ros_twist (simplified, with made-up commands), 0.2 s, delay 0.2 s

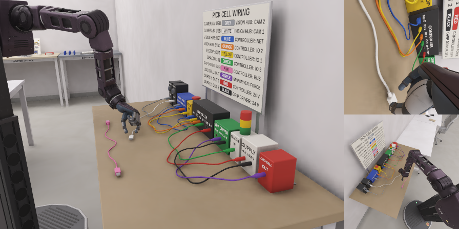R 110 -583 27, -51 -30 -81, 51 -86 0, 15, tips 13 20 104, 13 59 105, 6 37 62, -8 33 56, -18 32 50. Base. Camera -725 -1230 417, 84 46 -30, 48 -88 -2

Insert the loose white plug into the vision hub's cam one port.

twist: {linear: {x: -0.018, y: -0.008, z: -0.027}, angular: {x: 0.00, y: 0.00, z: 0.00}}
gripper: {position: 0.015}
thumb: {thumb_x: 0.000, thumb_y: 0.000, thumb_z: 0.000}
index: {index_x: 0.000, index_y: 0.000, index_z: 0.000}
middle: {middle_x: 0.000, middle_y: 0.000, middle_z: 0.000}
ring: {ring_x: 0.000, ring_y: 0.000, ring_z: 0.000}
little: {little_x: 0.000, little_y: 0.000, little_z: 0.000}
cmd_vel: {linear: {x: 0.000, y: 0.000}, angular: {z: 0.00}}
